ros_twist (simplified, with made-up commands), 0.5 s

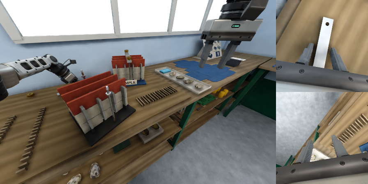R 476 -182 1104, 0 0 -100, -1 100 0, 50. L 601 485 880, 40 -29 -87, -58 -81 0, 46. Base. Head 10 36. Camera 127 14 1210, 80 14 -58, 17 -99 0

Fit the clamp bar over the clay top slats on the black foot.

right_twist: {linear: {x: 0.000, y: 0.000, z: 0.000}, angular: {x: 0.00, y: 0.00, z: 0.00}}
right_gripper: {position: 0.050}
left_twist: {linear: {x: -0.002, y: 0.001, z: 0.006}, angular: {x: 0.00, y: 0.00, z: -0.02}}
left_gripper: {position: 0.000}
cmd_vel: {linear: {x: 0.000, y: 0.000}, angular: {z: 0.000}}
head: {pan: 0.00, tilt: 0.00}
